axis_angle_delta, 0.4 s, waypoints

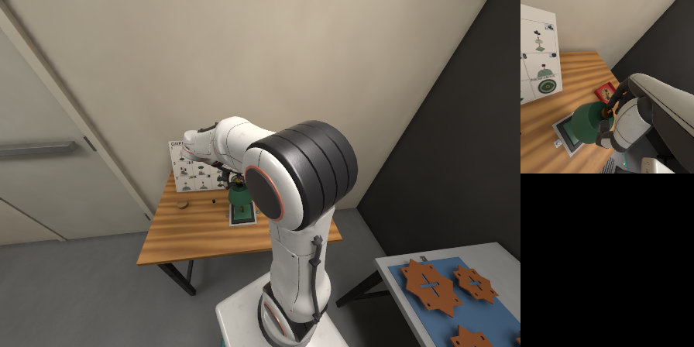R 521 -64 239, -2 1 -100, 8 -100 -2, 19, tips 24 38 155, 24 95 157, 9 62 105, -14 57 94, -31 56 84. Camera 14 116 797, 64 -36 -68, -49 -87 0

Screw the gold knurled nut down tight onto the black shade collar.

position: 0.2 -0.3 0.3; rotation: 0.00 -0.03 1.00 43.7; gripper: 1.9; thumb: 0.0 0.0 0.0; index: 0.0 0.0 0.0; middle: 0.0 0.0 0.0; ring: 0.0 0.0 0.0; little: 0.0 0.0 0.0
